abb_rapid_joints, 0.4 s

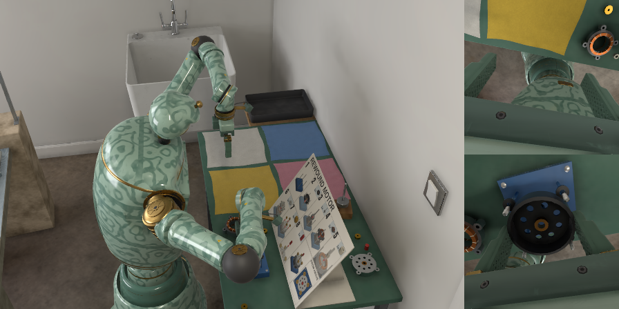R joints 126 55 -114 141 -113 92 -126, 354 -210 95, -1 0 -100, 2 -100 0, 76. L joints 152 39 -102 132 161 -98 116, 323 131 260, 0 0 -100, 0 -100 0, 110. Torso joints 223. Base. Camera 196 -1238 1335, 8 77 -63, 99 -13 -2
T_ROB_R: MoveAbsJ [126.3,55.5,-114.4,141.1,-112.6,92.1,-126.1], vmax, fine, tool0;
T_ROB_R: g_MoveTo 75.5;
T_ROB_L: MoveAbsJ [151.8,39.1,-101.7,131.9,161.1,-98.1,115.7], vmax, fine, tool0;
T_ROB_L: g_MoveTo 110.0;
Set_torso [222.6];
Set_base [0.0,0.0,0.0];

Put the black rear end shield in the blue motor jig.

T_ROB_R: MoveAbsJ [124.8,55.9,-115.0,141.3,-114.1,90.8,-124.9], vmax, fine, tool0;
T_ROB_R: g_MoveTo 65.5;
